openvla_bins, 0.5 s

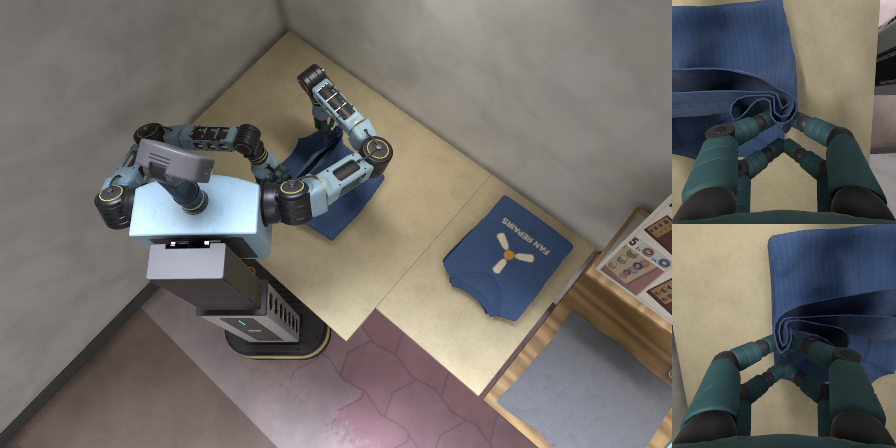R -8 -313 1757, 28 50 82, -70 69 -18, 1, tips 18 -8 127, 19 10 127, -19 5 127, -19 -5 127. L -189 -130 1710, 29 50 82, -70 69 -17, 1, tips 19 6 127, 19 -11 127, -19 -5 127, -19 5 127. Base. Camera 1700, -9 -33 -94

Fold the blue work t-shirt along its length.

125 125 151 105 151 121 0 128 128 128 128 128 128 128 128 128 128 128 128 123 124 152 105 152 122 0 128 128 128 128 128 128 128 128 128 128 128 128 128 128 128
